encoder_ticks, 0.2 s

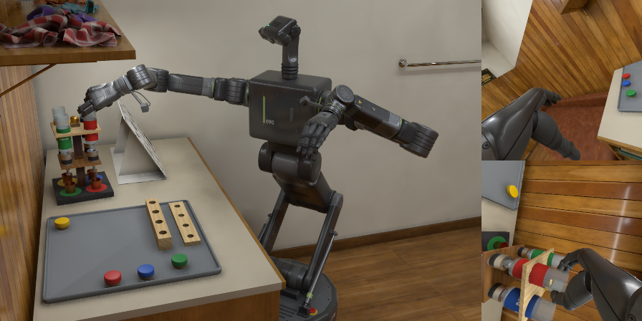R joints 108 62 -87 93 35 -92 8, 545 -520 1142, -7 -82 -57, 100 -9 0, 39, tips 15 19 124, 24 73 125, 6 73 125, -10 43 56, -22 42 51. L joints 76 70 -45 128 49 -75 53, 497 288 1135, 49 0 -87, -87 0 -49, 96, tips 15 12 123, 21 -106 124, 4 -106 125, -13 -107 122, -28 -104 102. Torso joints 266. Base. Camera 1766 796 1665, -80 -46 -38, -50 86 1
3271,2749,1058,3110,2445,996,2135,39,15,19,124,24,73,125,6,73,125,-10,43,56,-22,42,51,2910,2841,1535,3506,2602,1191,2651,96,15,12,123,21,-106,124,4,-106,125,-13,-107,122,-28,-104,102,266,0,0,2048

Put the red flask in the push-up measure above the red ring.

3258,2753,1056,3117,2439,1001,2147,24,17,40,120,23,63,123,6,62,122,-10,43,56,-21,41,51,2910,2841,1535,3506,2602,1191,2651,96,15,12,123,21,-106,124,4,-106,125,-13,-107,122,-28,-104,102,266,0,0,2048
